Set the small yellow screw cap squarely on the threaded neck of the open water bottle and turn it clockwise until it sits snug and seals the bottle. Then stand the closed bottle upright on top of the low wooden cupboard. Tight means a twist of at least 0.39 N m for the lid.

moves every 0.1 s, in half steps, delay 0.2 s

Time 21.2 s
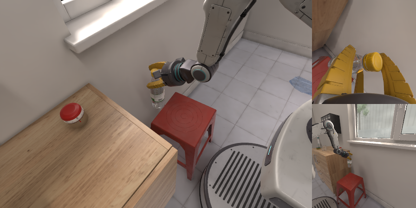C553 R487612368432556548475422557060e544514328

R480398471500492502500
R480396469500492502500
R480396471500492500500
R480398471500492500500
R478398471500492502500
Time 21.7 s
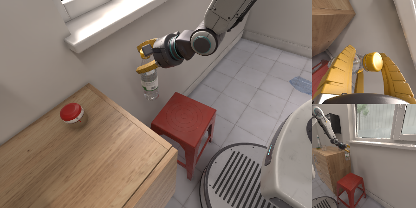C553 R481585360429556543471422555060e555494315

R476400463500492502500
R471406456500490502500
R462422442500486502500
R452442429500484502500
R445468417500480502500
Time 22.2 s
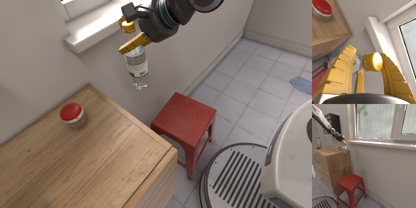C553 R474559348425556536466422552060e566484304

R443488411500480502500
R440506409500480500500
R442514409500480500500
R447516415500482500500
R453514423500484500500
